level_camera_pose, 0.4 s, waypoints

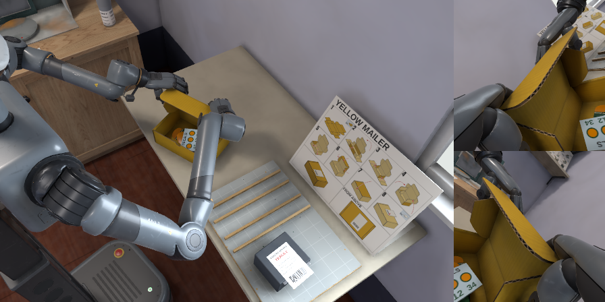R -36 1020 878, -6 94 34, -19 -34 92, 47, tips 17 15 124, 26 79 125, 6 79 124, -15 78 121. L -181 1018 972, 34 94 8, -92 35 -19, 47, tips 17 -15 123, 26 -79 125, 6 -78 125, -15 -79 121. Base. Camera 2019, 0 81 59, 100 0 0
R491755469494594534481466592047t500500500i500500500m500500500r500500500 L455755493534594508408535481047t500500500i500500500m500500500r500500500 B500500500

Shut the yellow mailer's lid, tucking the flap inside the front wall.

R490764467494594534481466592046t501501500i500499499 L453764491534594508408535481045t500499501i500501500
